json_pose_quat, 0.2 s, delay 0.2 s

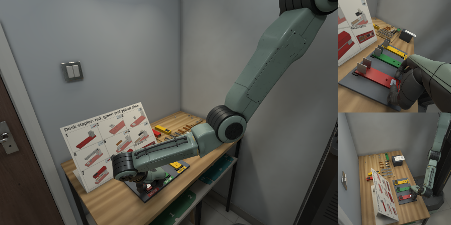R 417 327 801, 19 1 -98, -5 -100 -2, 12, tips 22 34 129, 23 77 131, 8 54 81, -13 49 72. Base. Camera -30 630 1383, 66 -63 -41, -70 -71 -2
{"arm": {"position": [0.417, 0.327, 0.801], "rotation": [0.006, -0.995, 0.023, -0.095], "gripper": 0.012, "thumb": [0.022, 0.034, 0.129], "index": [0.023, 0.077, 0.131], "middle": [0.008, 0.054, 0.081], "ring": [-0.013, 0.049, 0.072]}, "base": [0.000, 0.000, 0.000]}

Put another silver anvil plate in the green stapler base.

{"arm": {"position": [0.418, 0.324, 0.816], "thumb": [0.022, 0.035, 0.129], "index": [0.023, 0.078, 0.131], "middle": [0.008, 0.053, 0.089], "ring": [-0.013, 0.048, 0.079]}}
